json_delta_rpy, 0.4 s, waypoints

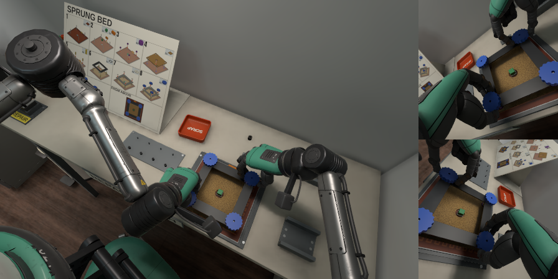R 535 -155 56, 0 0 -100, -1 100 0, 34, tips 15 21 124, 24 70 126, 6 71 125, -10 40 61, -21 39 55. L 383 -63 57, 0 0 -100, -93 -36 0, 34, tips 15 -20 124, 25 -70 126, 6 -70 125, -9 -40 61, -20 -39 56. Base. Camera 257 -211 603, 45 34 -83, 65 -76 4

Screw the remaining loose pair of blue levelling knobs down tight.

{"right": {"position": {"x": -0.3, "y": -0.3, "z": 0.2}, "rotation": {"roll": 0.1, "pitch": -0.4, "yaw": -39.2}, "grip": 0.20, "thumb": {"thumb_x": 1.2, "thumb_y": 14.8, "thumb_z": -2.9}, "index": {"index_x": -1.4, "index_y": -9.0, "index_z": -2.0}, "middle": {"middle_x": -0.4, "middle_y": -7.7, "middle_z": -2.0}, "ring": {"ring_x": 0.3, "ring_y": 0.6, "ring_z": -2.6}, "little": {"little_x": 0.0, "little_y": 1.2, "little_z": -2.3}}, "left": {"position": {"x": -0.5, "y": -0.3, "z": 0.7}, "rotation": {"roll": 0.1, "pitch": 0.1, "yaw": -39.0}, "grip": 0.21, "thumb": {"thumb_x": 0.6, "thumb_y": -14.4, "thumb_z": -3.1}, "index": {"index_x": -1.8, "index_y": 9.7, "index_z": -2.1}, "middle": {"middle_x": 0.0, "middle_y": 6.3, "middle_z": -2.2}, "ring": {"ring_x": -0.5, "ring_y": 0.0, "ring_z": -3.3}, "little": {"little_x": -0.3, "little_y": -0.5, "little_z": -2.6}}, "base": {"forward": -0.1, "left": 0.0, "turn_left": 0.0}}
